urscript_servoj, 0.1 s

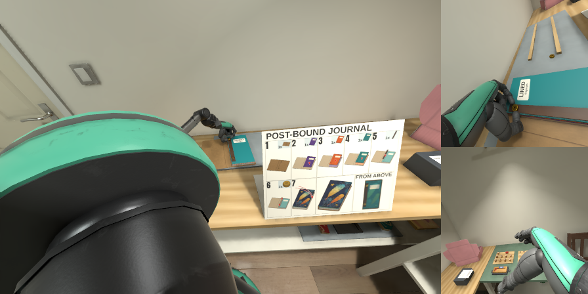R joints 84 118 -32 119 101 -59 72, 380 -426 568, 67 43 -60, 67 -71 24, 96, tips 15 -12 123, 21 106 124, 4 106 125, -13 107 122, -28 104 102. L joints -3 52 27 73 76 -60 -30, 432 608 28, 7 -14 -99, -100 -7 -6, 8, tips 18 -30 106, 18 -62 108, 6 -43 63, -9 -41 57, -22 -40 51. Torso joints 270. Base. Head 58 38. Camera 89 74 532, 36 67 -65, 84 -53 -8
servoj([1.4606, 2.0584, -0.5576, 2.0692, 1.7700, -1.0330, 1.2627]) # right
rq_move(0) # right
set_thumb([0.015, -0.012, 0.123]) # right
set_index([0.021, 0.106, 0.124]) # right
set_middle([0.004, 0.106, 0.125]) # right
set_ring([-0.013, 0.107, 0.122]) # right
set_little([-0.028, 0.104, 0.102]) # right
servoj([-0.0517, 0.9068, 0.4750, 1.2805, 1.3285, -1.0410, -0.5290]) # left
rq_move(233) # left
set_thumb([0.018, -0.030, 0.106]) # left
set_index([0.018, -0.062, 0.108]) # left
set_middle([0.006, -0.043, 0.063]) # left
set_ring([-0.009, -0.041, 0.057]) # left
set_little([-0.022, -0.040, 0.051]) # left
set_torso([0.270])
set_base([0.000, 0.000, 0.0000])
set_head([1.0111, 0.6633])

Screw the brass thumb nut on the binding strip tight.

servoj([1.4589, 2.0570, -0.5571, 2.0687, 1.7684, -1.0327, 1.2637]) # right
servoj([-0.1625, 0.8149, 0.5281, 1.5186, 0.8948, -0.9457, 0.1210]) # left
rq_move(229) # left
set_thumb([0.018, -0.029, 0.106]) # left
set_index([0.017, -0.064, 0.108]) # left
set_middle([0.007, -0.043, 0.069]) # left
set_ring([-0.010, -0.041, 0.060]) # left
set_little([-0.021, -0.039, 0.055]) # left
set_head([1.0086, 0.6623])
